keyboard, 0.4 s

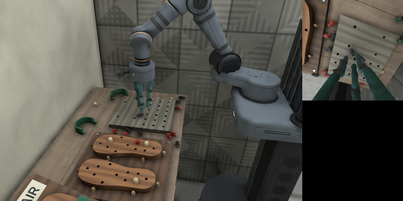R -37 588 887, 0 100 0, -76 0 64, 30. Camera 648, 0 54 84, 100 0 0

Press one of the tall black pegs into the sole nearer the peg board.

> f32 q1
